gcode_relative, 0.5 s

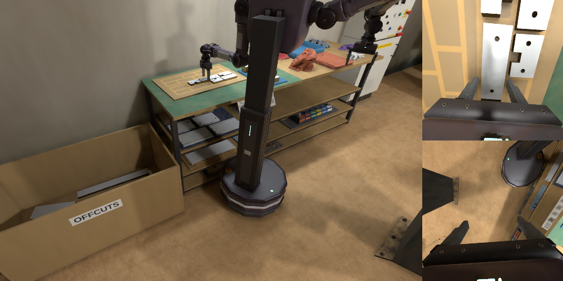R 301 -413 1137, 0 0 -100, 0 100 0, 110. L 161 572 887, 0 0 -100, -40 -92 0, 63. Base. Camera -1300 -498 1635, 65 46 -61, 57 -82 0

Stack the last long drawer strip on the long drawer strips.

T2 G91 G1 X-0.1 Y0.5 Z-15.2 A0.0 B0.0 C0.0 S23.1
